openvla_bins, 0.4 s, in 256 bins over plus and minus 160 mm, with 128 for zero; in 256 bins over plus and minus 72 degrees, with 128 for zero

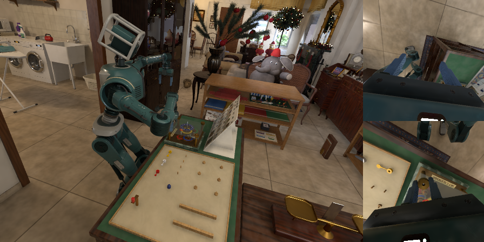R -73 44 1190, -9 87 48, -35 -48 80, 27. L -133 -313 1560, -9 88 47, 95 22 -24, 86. Base. Camera 714, 9 -88 -47

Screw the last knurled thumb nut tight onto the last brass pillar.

128 128 128 120 203 170 0 128 128 128 128 128 128 199 128 128 128
